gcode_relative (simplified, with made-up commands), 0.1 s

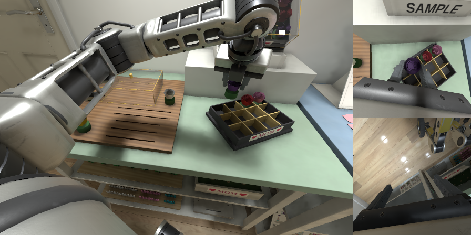R 221 -360 93, 0 0 -100, 0 100 0, 110. L 524 102 133, 50 6 -87, 12 -99 0, 39. Base. Head 32 42. Camera 111 44 345, 62 39 -68, 53 -85 0

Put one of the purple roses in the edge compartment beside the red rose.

T2 G91 G1 X3.4 Y-4.9 Z0.8 A0.0 B0.0 C0.0 S29.4
